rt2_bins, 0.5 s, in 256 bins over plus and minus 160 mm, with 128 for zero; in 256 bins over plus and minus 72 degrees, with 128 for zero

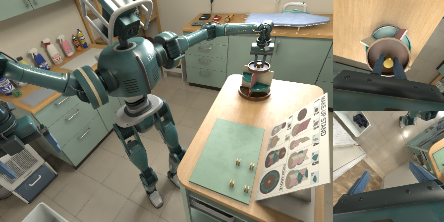R 321 -467 1273, 0 0 -100, 0 100 0, 110. L 301 647 1058, 0 0 -100, -87 -49 0, 26. Base. Camera 822 -325 1667, -65 39 -65, 61 78 -14

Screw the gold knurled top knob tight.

0 128 128 128 128 128 128 0 128 128 128 128 128 24 255 128 128 128
